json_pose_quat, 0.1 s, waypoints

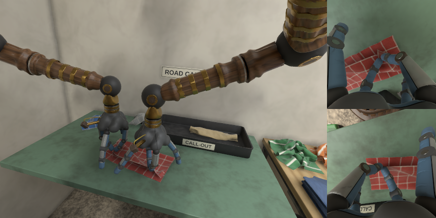R 446 -40 46, 0 0 -100, 84 54 0, 0, tips 0 -8 179, 128 0 172, 1 11 181, -116 0 177. L 505 155 44, 0 0 -100, -12 99 0, 0, tips 0 11 178, 116 0 177, 0 -8 178, -124 0 174. Base. Camera -42 -196 485, 90 22 -36, 26 -96 6
{"right": {"position": [0.446, -0.040, 0.046], "rotation": [0.001, -0.478, -0.878, -0.001], "gripper": 0.000, "thumb": [0.000, -0.008, 0.179], "index": [0.128, 0.000, 0.172], "middle": [0.001, 0.011, 0.181], "ring": [-0.116, 0.000, 0.177]}, "left": {"position": [0.505, 0.155, 0.044], "rotation": [0.001, -0.059, 0.998, -0.001], "gripper": 0.000, "thumb": [0.000, 0.011, 0.178], "index": [0.116, 0.000, 0.177], "middle": [0.000, -0.008, 0.178], "ring": [-0.124, 0.000, 0.174]}, "base": [0.000, 0.000, 0.000]}

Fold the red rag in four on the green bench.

{"right": {"position": [0.440, -0.039, 0.032], "rotation": [0.000, -0.438, -0.899, -0.001], "thumb": [0.000, 0.003, 0.173], "index": [0.129, 0.000, 0.171], "middle": [0.000, -0.009, 0.169], "ring": [-0.116, 0.000, 0.176]}, "left": {"position": [0.498, 0.156, 0.031], "rotation": [0.000, -0.008, 1.000, -0.002], "thumb": [0.000, 0.004, 0.174], "middle": [0.000, 0.004, 0.170], "ring": [-0.129, 0.000, 0.171]}, "base": [0.000, -0.001, 0.000]}
